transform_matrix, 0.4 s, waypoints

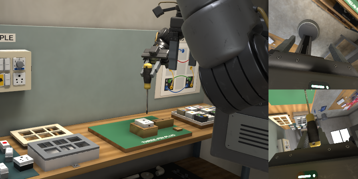R 591 -326 1126, -10 77 -63, -100 -7 7, 32. L 313 -48 1228, 0 0 -100, 0 -100 0, 110. Camera -69 762 1344, 54 -81 -22, -82 -56 7
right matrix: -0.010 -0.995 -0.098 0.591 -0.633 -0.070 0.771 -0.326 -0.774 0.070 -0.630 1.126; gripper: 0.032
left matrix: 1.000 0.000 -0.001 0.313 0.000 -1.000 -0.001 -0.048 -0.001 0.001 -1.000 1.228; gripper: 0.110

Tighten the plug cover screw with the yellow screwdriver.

right matrix: 0.084 -0.990 -0.109 0.589 -0.613 -0.138 0.778 -0.323 -0.785 0.001 -0.619 1.113; gripper: 0.000
left matrix: 1.000 0.002 -0.001 0.313 0.002 -1.000 -0.001 -0.048 -0.001 0.001 -1.000 1.228
